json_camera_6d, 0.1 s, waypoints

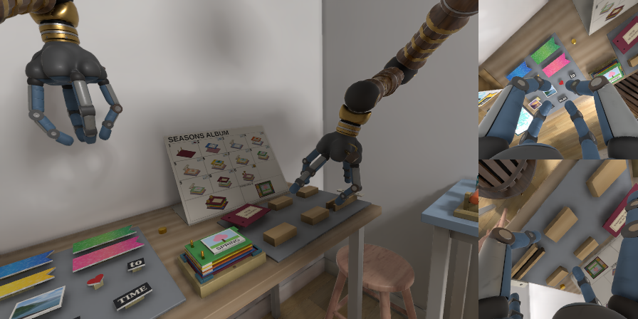R 256 90 683, -24 91 35, -56 -42 71, 99, tips 0 -59 179, 146 0 158, 0 59 179, -146 0 157. L -334 -54 484, 8 96 25, 71 -23 67, 47, tips 0 34 179, 33 0 178, 0 -33 178, -33 0 178. Base. Camera 1125, -8 -98 -19
{"right": {"position": [0.256, 0.090, 0.683], "rotation": [-0.793, 0.028, -0.609, -0.562, -0.421, 0.712], "gripper": 0.099, "thumb": [0.000, -0.059, 0.179], "index": [0.146, 0.000, 0.158], "middle": [0.000, 0.059, 0.179], "ring": [-0.146, 0.000, 0.157]}, "left": {"position": [-0.334, -0.054, 0.484], "rotation": [-0.704, -0.120, 0.700, 0.705, -0.234, 0.669], "gripper": 0.047, "thumb": [0.000, 0.034, 0.179], "index": [0.033, 0.000, 0.178], "middle": [0.000, -0.033, 0.178], "ring": [-0.033, 0.000, 0.178]}, "base": [0.000, 0.000, 0.000]}

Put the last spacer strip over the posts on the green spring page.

{"right": {"position": [0.300, 0.083, 0.712], "rotation": [-0.800, 0.085, -0.594, -0.583, -0.346, 0.735], "gripper": 0.099, "thumb": [0.000, -0.059, 0.179], "index": [0.146, 0.000, 0.158], "middle": [0.000, 0.059, 0.179], "ring": [-0.146, 0.000, 0.157]}, "left": {"position": [-0.335, -0.054, 0.484], "rotation": [-0.704, -0.122, 0.700, 0.705, -0.232, 0.670], "gripper": 0.047, "thumb": [0.000, 0.034, 0.178], "index": [0.033, 0.000, 0.178], "middle": [0.000, -0.033, 0.178], "ring": [-0.033, 0.000, 0.178]}, "base": [0.000, 0.000, 0.000]}
